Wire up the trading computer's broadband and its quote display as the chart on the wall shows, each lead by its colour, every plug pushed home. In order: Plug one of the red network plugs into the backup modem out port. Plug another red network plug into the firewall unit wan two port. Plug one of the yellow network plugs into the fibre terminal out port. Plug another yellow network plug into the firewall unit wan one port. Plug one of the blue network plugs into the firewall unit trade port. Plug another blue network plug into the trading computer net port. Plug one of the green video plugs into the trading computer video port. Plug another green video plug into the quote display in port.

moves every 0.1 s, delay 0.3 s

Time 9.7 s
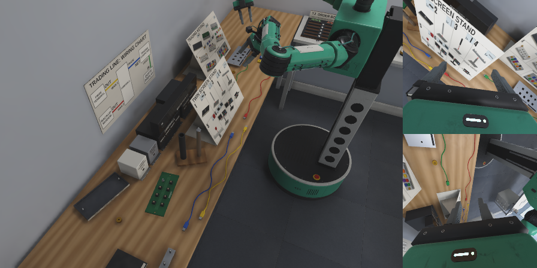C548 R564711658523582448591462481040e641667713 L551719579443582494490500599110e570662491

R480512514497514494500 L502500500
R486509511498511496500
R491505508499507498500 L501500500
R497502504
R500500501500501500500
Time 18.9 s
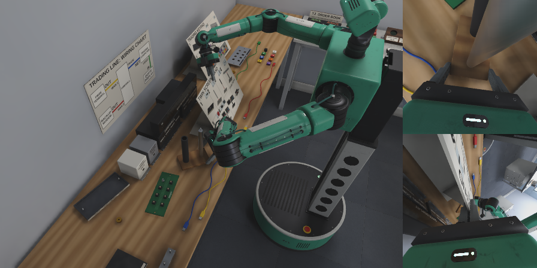C548 R515738560525576441581450470003e591684616 L499795478448582477459500591089e523700411

R503501502499499500500 L503499500499495500500
hold
R502499500499499501500
hold
hold
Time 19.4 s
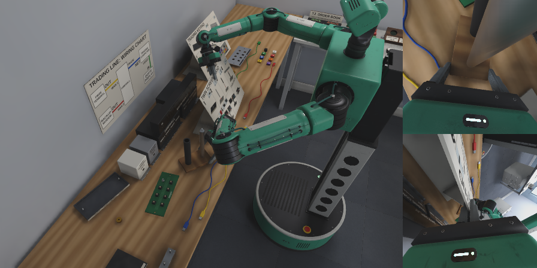C548 R516739561527577442582450471003e592684616 L500795478450582472450499587089e522700414

L501500499
hold
hold
R501500500500500501537 L501499498500500500521
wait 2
R502498500499500500500
R501498501 L501498501
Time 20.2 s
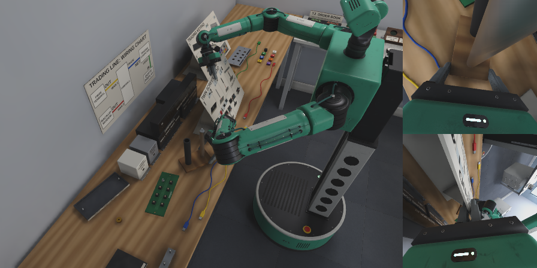C548 R516739562526577442582450471039e592684617 L500795477450582472450499587110e522700413

R499494504 L504494502
R498488508 L508487505
R495480515 L513478507
R494475519 L517473509e497490505
R494478516 L515477508e497491505
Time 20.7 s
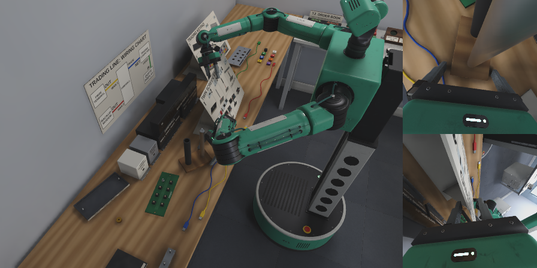C548 R515736563526576441582450472040e592683616 L501792478450582472451499587110e522700413

R496484511 L510483506e498495505
R499492505 L505491503e498496505
Le499499503
hold
hold
